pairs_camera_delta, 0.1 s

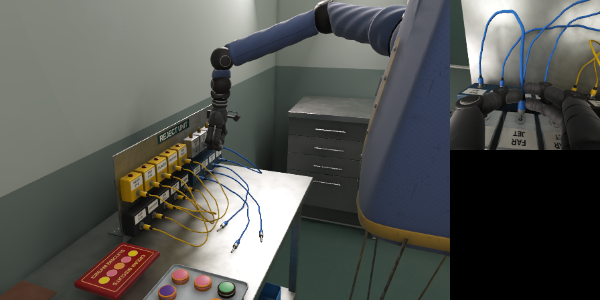R -32 -8 1541, -6 92 37, -35 33 -88, 1, tips 0 -15 159, 15 6 160, -15 11 160. Base. Camera 689, -2 -94 -35

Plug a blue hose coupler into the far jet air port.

position x=-3 y=+0 z=+1 grip=-1 thumb thumb_x=+0 thumb_y=+7 thumb_z=-4 index index_x=+0 index_y=-6 index_z=-4 middle middle_x=+0 middle_y=-6 middle_z=-3 | base forward=+0 left=+0 turn_left=+0.0
